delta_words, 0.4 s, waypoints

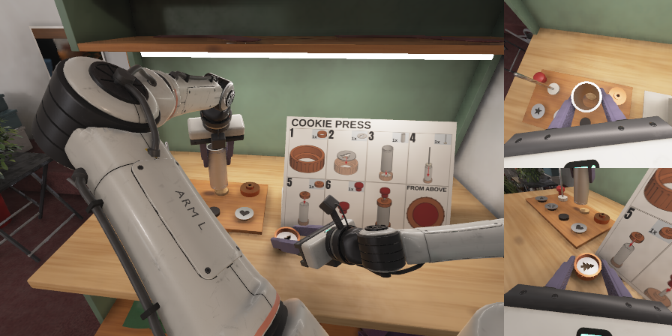R 85 471 453, -46 59 67, 82 0 57, 63. L -104 355 636, -12 88 47, 97 1 23, 53. Base. Camera 492, 0 51 86, 100 1 0

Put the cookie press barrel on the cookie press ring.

R near 1 tipaway 0 close 10 L right 37 up 10 near 70 cw 11 close 11 B500500500
